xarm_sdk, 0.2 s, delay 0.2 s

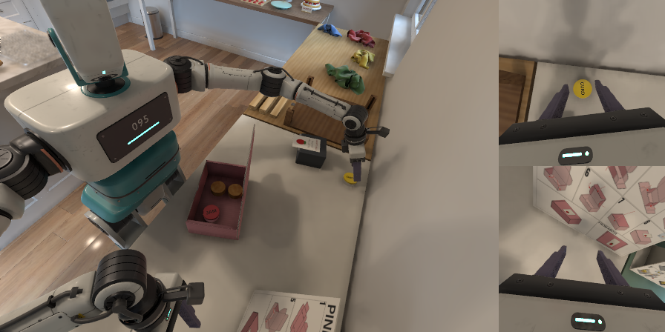R 500 -281 146, 37 -9 -93, 40 -89 24, 76. L 688 468 70, 38 14 -91, 35 -94 0, 66. Base. Camera 574 -252 740, -28 58 -77, 85 51 8
right.set_servo_cartesian([499.5, -281.1, 146.4, 165.3, -16.9, 28.4])
right.set_gripper_position(508)
left.set_servo_cartesian([687.7, 468.2, 69.9, 179.7, -23.9, 20.6])
left.set_gripper_position(436)
base.move(0.0, 0.0, 0.0)

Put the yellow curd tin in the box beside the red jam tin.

right.set_servo_cartesian([499.6, -281.1, 146.4, 165.3, -16.8, 28.4])
left.set_servo_cartesian([688.3, 468.7, 30.9, 179.7, -24.1, 20.6])
left.set_gripper_position(502)
base.move(0.1, 0.1, 0.0)
